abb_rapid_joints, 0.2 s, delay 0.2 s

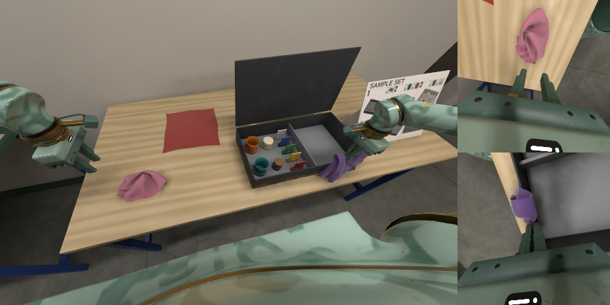R joints 97 89 -118 95 -115 80 -105, 330 -554 111, -6 0 -100, 100 -2 -6, 4. L joints 117 59 -124 109 -109 86 -70, 440 316 220, 0 0 -100, -100 3 0, 30. Torso joints 379. Base. Head -14 55. Camera 122 -17 605, 56 -14 -82, -24 -97 0
T_ROB_R: MoveAbsJ [96.8,89.2,-117.8,95.2,-115.1,79.7,-105.1], vmax, fine, tool0;
T_ROB_R: g_MoveTo 3.9;
T_ROB_L: MoveAbsJ [117.0,58.6,-123.8,109.1,-108.9,85.9,-70.2], vmax, fine, tool0;
T_ROB_L: g_MoveTo 29.8;
Set_torso [379.0];
Set_base [0.0,0.0,0.0];
Set_head [-13.9,55.0];

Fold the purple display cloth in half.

T_ROB_R: MoveAbsJ [93.0,82.6,-118.9,88.4,-110.1,73.7,-103.8], vmax, fine, tool0;
T_ROB_R: g_MoveTo 0.0;
T_ROB_L: MoveAbsJ [117.0,58.5,-123.8,109.1,-108.8,86.0,-70.2], vmax, fine, tool0;
Set_base [0.2,0.0,0.0];
